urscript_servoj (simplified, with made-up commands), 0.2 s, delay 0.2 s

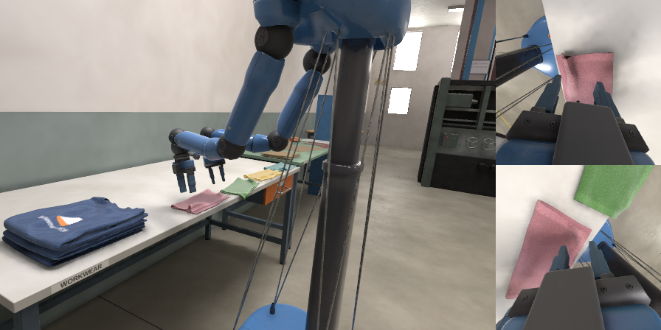R joints -18 16 81 -5 -111 62, 467 -110 890, -20 -15 -97, -68 -69 25, 38. L joints -14 19 76 4 -109 90, 480 97 886, -25 0 -97, 93 -27 -24, 60. Torso joints 780. Base. Camera -318 1075 1266, 46 -86 -20, -87 -48 7
right: servoj([-0.3133, 0.2733, 1.4170, -0.0909, -1.9286, 1.0745])
right: rq_move(151)
left: servoj([-0.2522, 0.3286, 1.3244, 0.0705, -1.9008, 1.5694])
left: rq_move(92)
set_torso([0.780])
set_base([0.000, 0.000, 0.0000])

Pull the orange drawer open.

right: servoj([-0.2584, 0.2087, 1.5648, -0.0684, -1.9400, 1.1221])
left: servoj([-0.3056, 0.3092, 1.3938, 0.0528, -1.8729, 1.3346])
set_base([0.000, 0.000, -0.0001])
